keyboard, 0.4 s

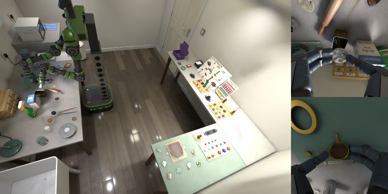R -1196 1329 1082, 1 100 0, -40 1 92, 47, tips 0 -33 130, 12 32 131, -12 32 131. L -982 1201 914, -40 91 -12, 30 0 -95, 27, tips 0 22 128, 12 -21 132, -12 -23 132. Base. Camera 1342, 11 80 59, 99 -14 0

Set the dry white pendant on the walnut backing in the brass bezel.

R> a5 r35 w5 L> a16 f6 w8 i4 q7 j10 x15 thumb 0 1 0 index 0 0 -1
